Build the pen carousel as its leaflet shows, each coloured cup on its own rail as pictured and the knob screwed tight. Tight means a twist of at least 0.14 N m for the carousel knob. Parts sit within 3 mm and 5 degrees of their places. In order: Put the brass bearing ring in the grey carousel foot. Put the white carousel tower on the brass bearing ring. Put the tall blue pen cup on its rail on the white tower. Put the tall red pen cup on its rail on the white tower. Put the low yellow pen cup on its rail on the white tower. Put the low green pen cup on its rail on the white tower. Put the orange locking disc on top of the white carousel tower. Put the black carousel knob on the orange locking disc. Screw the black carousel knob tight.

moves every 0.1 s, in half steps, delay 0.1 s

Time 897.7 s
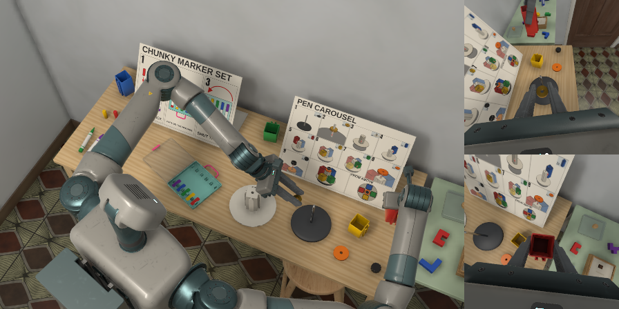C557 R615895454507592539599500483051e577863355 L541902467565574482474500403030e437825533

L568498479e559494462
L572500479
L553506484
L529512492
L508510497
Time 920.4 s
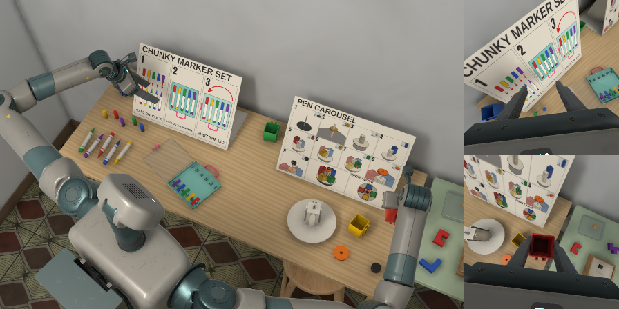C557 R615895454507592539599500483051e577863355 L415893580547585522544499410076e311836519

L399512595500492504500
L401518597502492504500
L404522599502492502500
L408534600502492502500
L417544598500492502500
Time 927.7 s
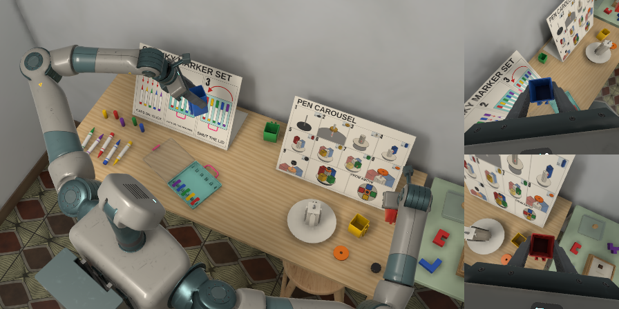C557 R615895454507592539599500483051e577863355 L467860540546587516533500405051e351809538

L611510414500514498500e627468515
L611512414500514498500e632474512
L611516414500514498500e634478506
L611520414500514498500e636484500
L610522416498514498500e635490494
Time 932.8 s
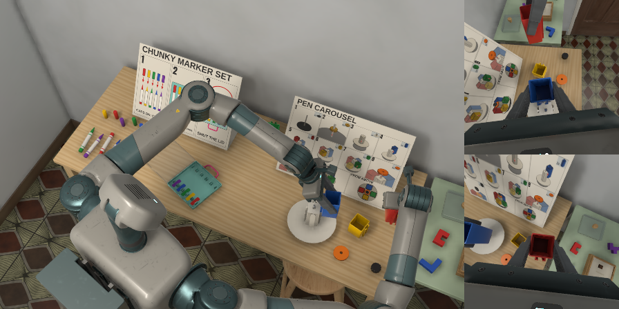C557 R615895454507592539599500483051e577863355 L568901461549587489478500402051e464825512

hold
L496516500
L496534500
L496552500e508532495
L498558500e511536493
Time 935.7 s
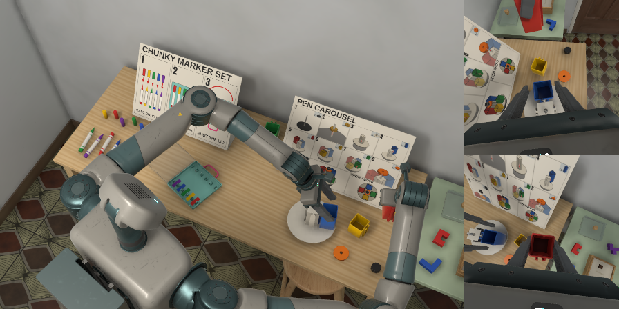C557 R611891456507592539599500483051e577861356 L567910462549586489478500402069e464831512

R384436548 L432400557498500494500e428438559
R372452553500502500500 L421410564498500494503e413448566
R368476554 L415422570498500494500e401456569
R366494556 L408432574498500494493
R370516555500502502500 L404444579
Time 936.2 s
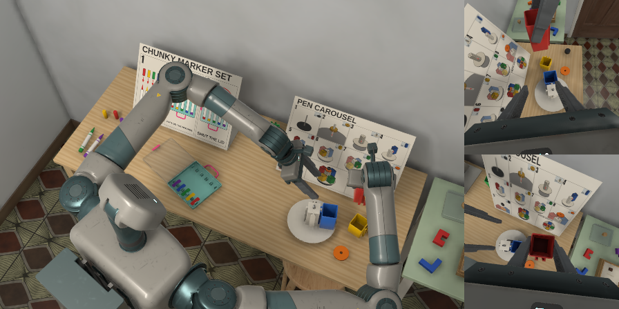C557 R587880466508592539598500481051e578860365 L553890475553584489479500402070e448818525

R372532553 L400454581498500496500
R382546548 L400462583498500496500e375492559
R397552543 L398468585498500494496e372496553
R417554532 L398476585498500494500e370504547
R438548524500502500500 L396482585e369510541
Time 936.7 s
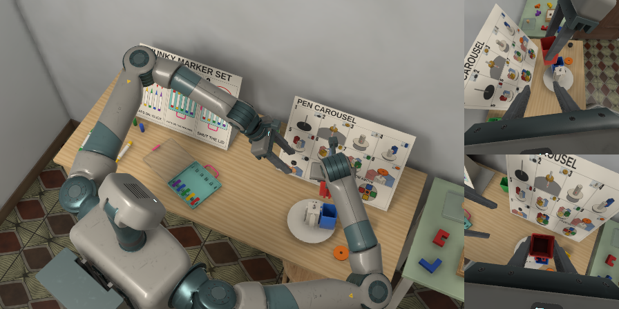C557 R563889477508592539598500480051e575866377 L532882492557581488479500402061e422813538

R461538515 L396488585498500496500e365516534
R477528508 L396492585498500496500e362520528
R490518503 L396496585498498494500e362526520
L396500585498498494503e365530512
R498504498 L396506585e365534506
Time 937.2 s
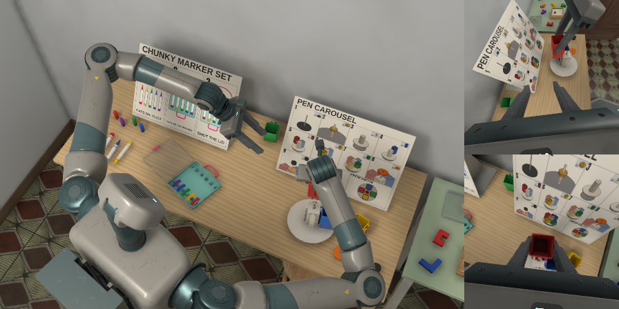C557 R556896480508592539598500479051e573871381 L511880511560579488480500402063e393816545

L402508581498500496496e376534499
L417508568498500496500e398530495
L436506551
L462504529500500498500
hold
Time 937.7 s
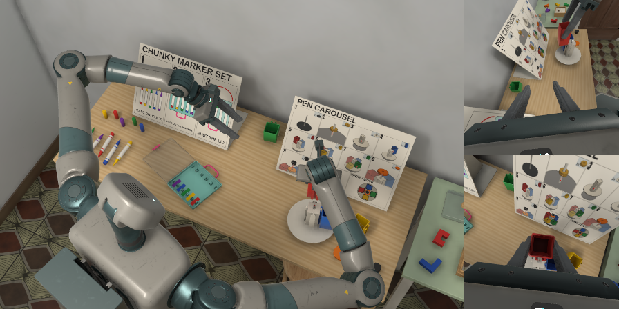C557 R556896480508592539598500479051e572872381 L493881526563576487480500402060e367822545

hold
hold
hold
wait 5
R502498494 L502498496
hold
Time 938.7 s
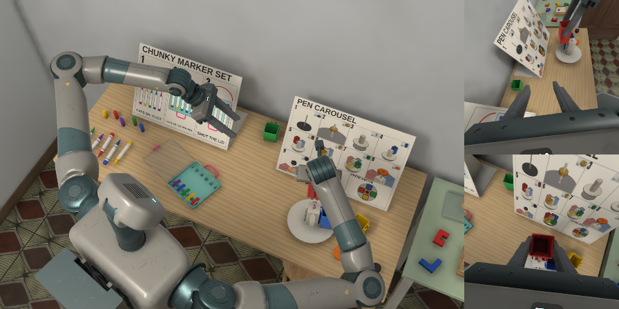C557 R556896480508592539598500479051e572872381 L492882527563576487480500402060e365823545

hold
L500498496
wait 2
R498500498
R500504500
R500508500
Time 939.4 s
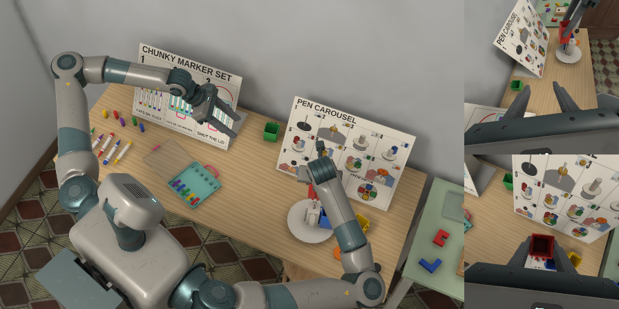C557 R556897479508592539598500479051e573872380 L492882526563576487480500402060e365823545

R500510502502500500500
R500510502
R500510500
R500508498
R498510498
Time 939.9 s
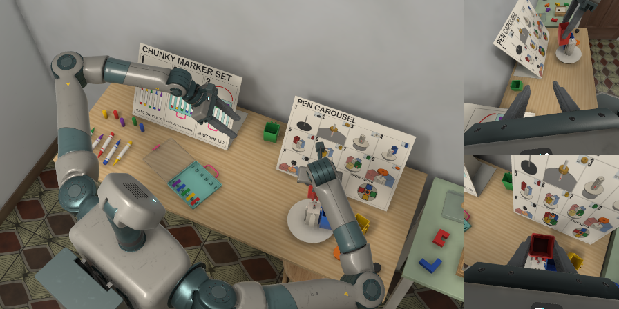C557 R556899480508592539598500479051e572873380 L492882526563576487480500402060e365823545

R498510498
R498510498
R498498498
hold
hold
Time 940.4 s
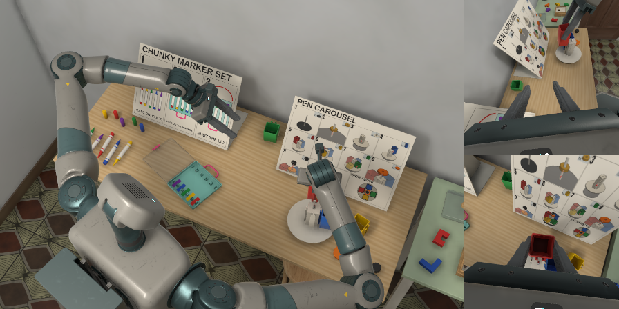C557 R556900480508592539598500479051e572874379 L492882526563576487480500402060e365823545

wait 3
R500498498
R500496498
R500492498
R500490496500502500500
R500490496
hold
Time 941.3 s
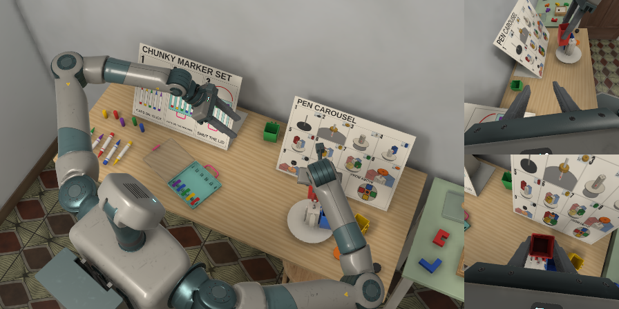C557 R556900480508592539598500479051e572874379 L492882526563576487480500402060e365823545

R498498496
R498502496
R498508496
R498510498
R498512498
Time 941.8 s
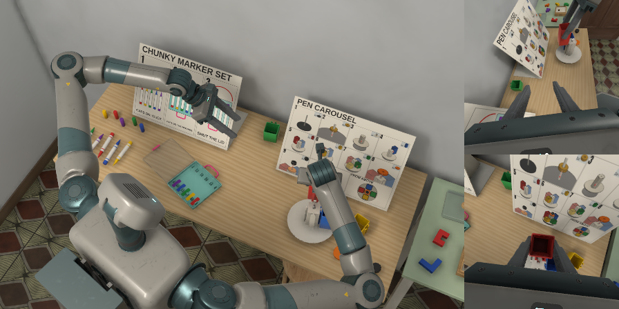C557 R556900480508592539598500478051e572874379 L492882526563576487480500402060e365823545

hold
R500504498
hold
hold
hold
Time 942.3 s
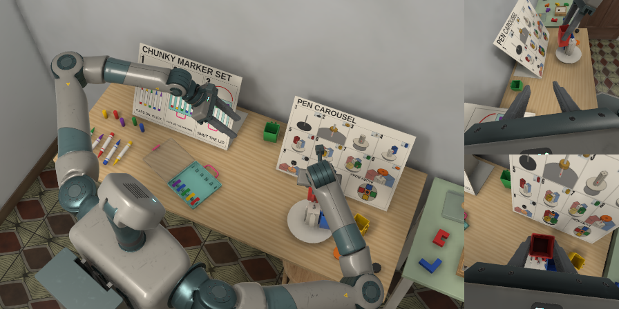C557 R556902480508592539598500478051e572875379 L492882526563576487480500402060e365823545

R498516498
R498536498
R498554498
R500558498
R500562498
R500560498
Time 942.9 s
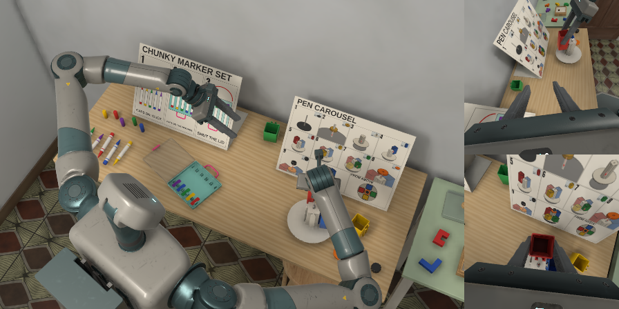C557 R556909480508592539598500478051e571878377 L492882526563576487480500402060e365823545

R498558498
R500550498
R498538498
R500526498
hold
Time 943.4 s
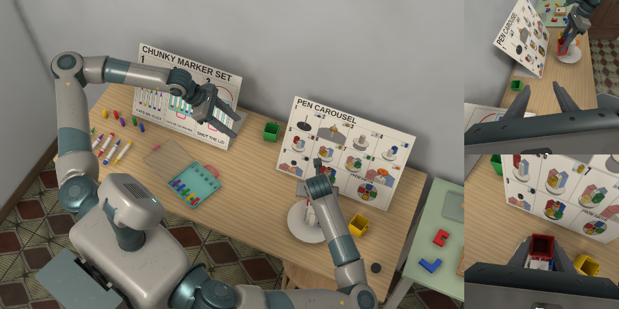C557 R557921480508592539598500478051e568884374 L492882526563576487480500402060e365823545

hold
hold
hold
R498498498500500498518
hold
hold
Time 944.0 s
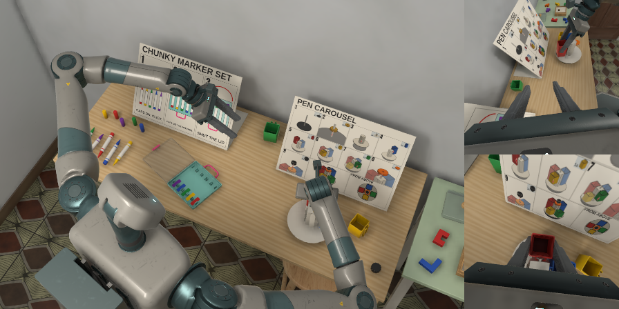C557 R557923480509592539598500478051e568885373 L492882526563576487480500402060e365823545

hold
hold
R500498498
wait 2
R498470498
R500440496500502500500
R506416494500510500500
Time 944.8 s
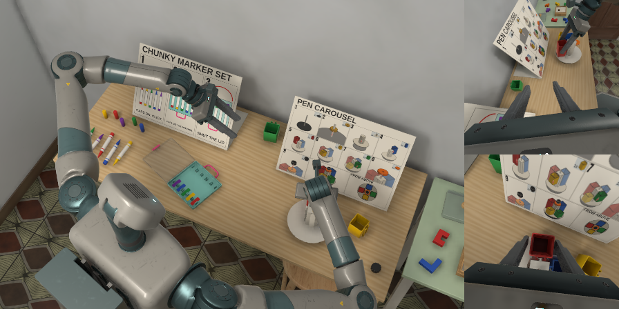C557 R556921480509592539598500478069e568885374 L492882526563576487480500402060e365823545

R515412487500518500500
R532416476500530500500
R547420461500540500479
R564420447498546500500
R579418436500546500462e528432468
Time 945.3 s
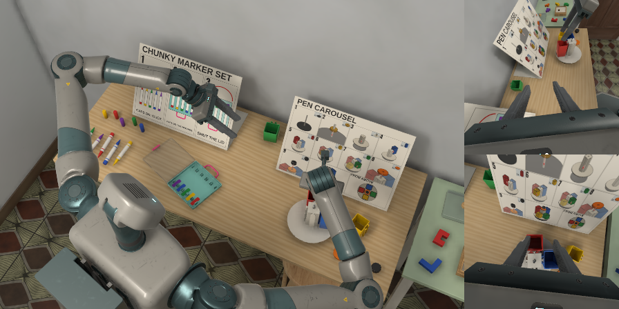C557 R562904475516591537592500461049e571877376 L492882526563576487480500402060e365823545

R592438426500544500500e528436446
R600468423500540500500e523450430
R589528434498530500500e507494432
R571578455498520500500
R548612475500512500500
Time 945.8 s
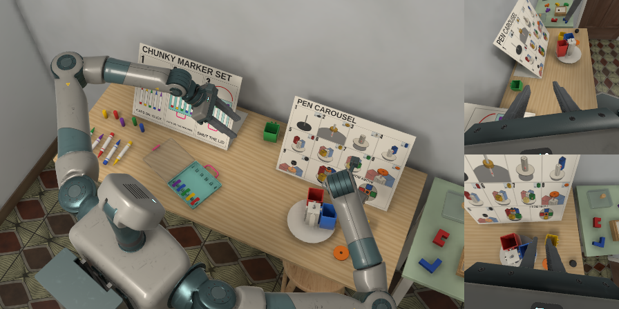C557 R581897461526592531577500436022e576867364 L492882526563576487480500402060e365823545

R529618488
R516604495
R508584499
R504556500
R500534502
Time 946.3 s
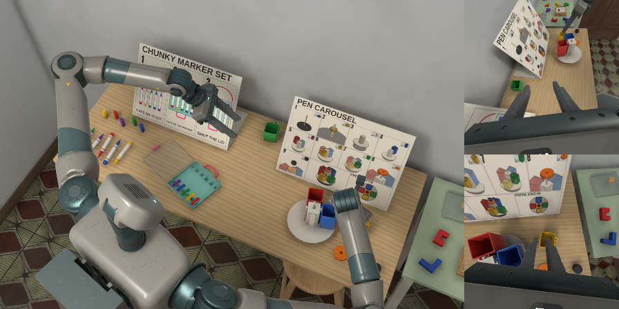C557 R587919459526592530575500434022e573876357 L492882526563576487480500402060e365823545

R500516500
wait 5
R498498500
hold
hold
R502514504
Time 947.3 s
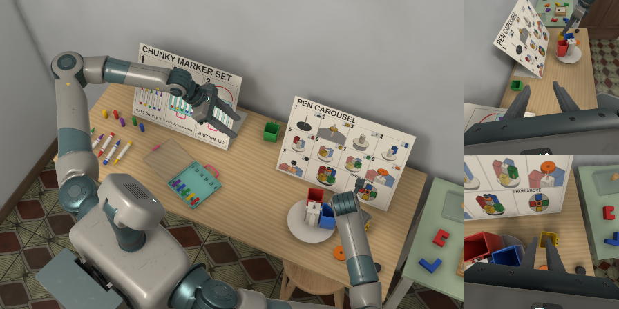C557 R587923460527592530575500434022e572878356 L492882526563576487480500402060e365823545

R503530508
R505546510500498500500
R507550511
R507548509500498500500
R505540508500498500500
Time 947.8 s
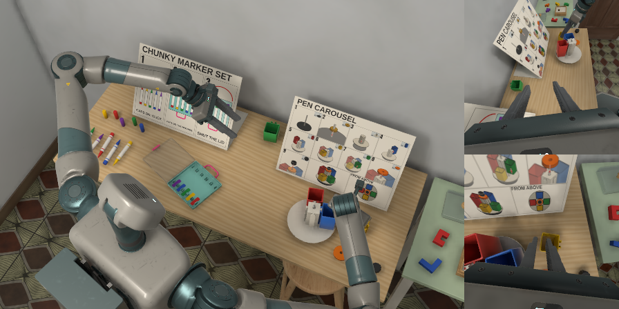C557 R588929462526592530575500434022e571881357 L492882526563576487480500402060e365823545

R504524504
R500512502
hold
hold
hold
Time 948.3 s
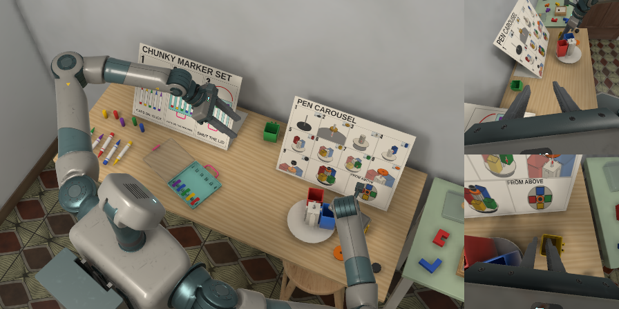C557 R589935463526592530576500435022e570883358 L492882526563576487480500402060e365823545

R498498498500500500478
hold
hold
hold
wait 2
R494474496
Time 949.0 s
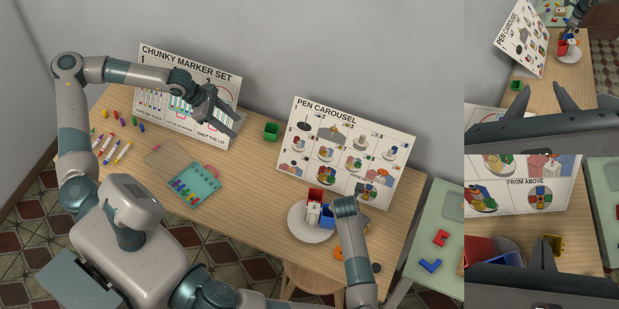C557 R589935463526592530576500435002e570883358 L492882526563576487480500402060e365823545

R491448489
R487422485
R483410481
R475394480
R470382478
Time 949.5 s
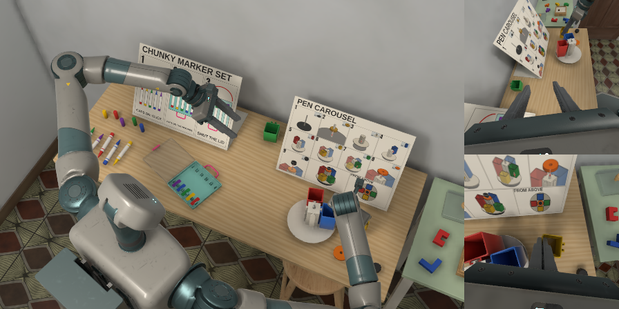C557 R586923460526592530576500435002e572879357 L492882526563576487480500402060e365823545

R461372479500498500500
R455372483500496500500
R449372490498494500500
R442374496498492502500e521428536
R433378505498488502500e523406538
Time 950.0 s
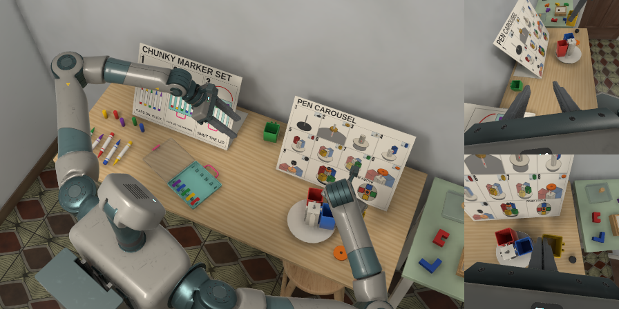C557 R578897457526592531577500436002e576869359 L492882526563576487480500402060e365823545

R423386512500484502500e524382534
R408404523500480500500e517392545
R395424532500474500500e510410553
R385466542500468502500e502442560
R383506544500464502500e496478560
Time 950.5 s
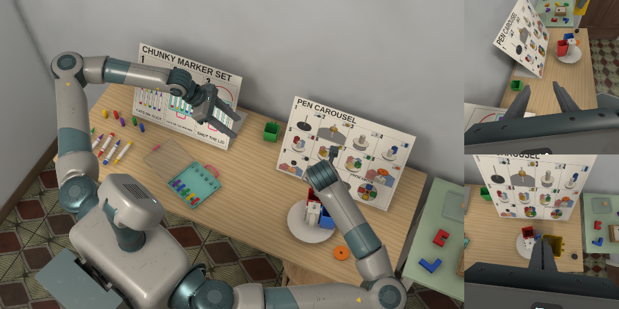C557 R560876462522592534585499447002e580848367 L492882526563576487480500402060e365823545

R391550538500462502500e490518553
R405578531500464500500e489546541
R426590523500470500500e490558525
R441588516502474502500
R457576509502480502500
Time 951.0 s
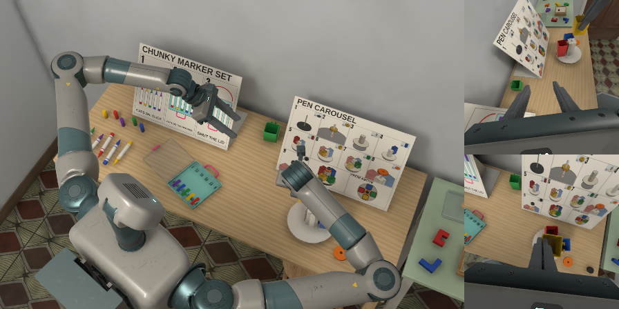C557 R540889469513592537595499470002e578850377 L492882526563576487480500402060e365823545

R470564504500486502500
R482546501500492500500
R490530499
R496518498
hold
